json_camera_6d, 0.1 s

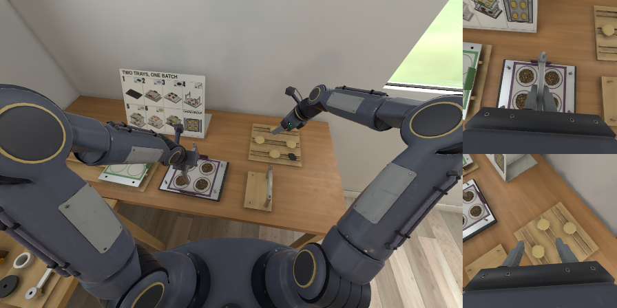R 201 -113 762, -38 27 88, 64 -62 46, 65. L -162 26 713, 9 16 98, 98 15 -12, 11. Base. Camera 718, 0 -60 -80
{"right": {"position": [0.201, -0.113, 0.762], "rotation": [-0.668, -0.741, -0.067, 0.638, -0.617, 0.461], "gripper": 0.065}, "left": {"position": [-0.162, 0.026, 0.713], "rotation": [0.169, -0.975, 0.145, 0.981, 0.152, -0.119], "gripper": 0.011}, "base": [0.000, 0.000, 0.000]}

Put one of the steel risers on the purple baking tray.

{"right": {"position": [0.201, -0.113, 0.762], "rotation": [-0.668, -0.741, -0.067, 0.638, -0.617, 0.461], "gripper": 0.065}, "left": {"position": [-0.210, 0.018, 0.723], "rotation": [0.173, -0.974, 0.147, 0.981, 0.157, -0.113], "gripper": 0.000}, "base": [0.000, 0.000, 0.000]}
